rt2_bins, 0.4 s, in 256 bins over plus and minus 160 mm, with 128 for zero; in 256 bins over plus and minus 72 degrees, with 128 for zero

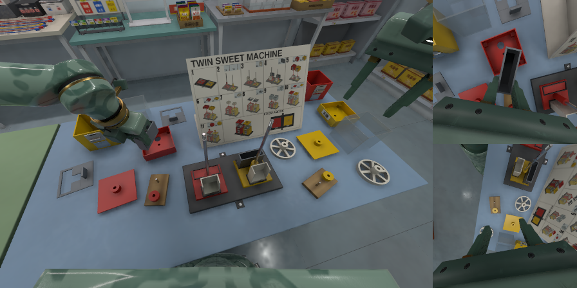R 420 -293 302, -1 1 -100, 72 69 0, 60. L 457 220 129, 21 -4 -98, -21 -98 0, 26. Base. Head 0 54. Camera 177 0 495, 59 0 -81, 0 -100 0

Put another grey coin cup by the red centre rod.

0 128 128 128 128 128 128 116 100 49 115 129 128 56 255 128 128 128 128 128
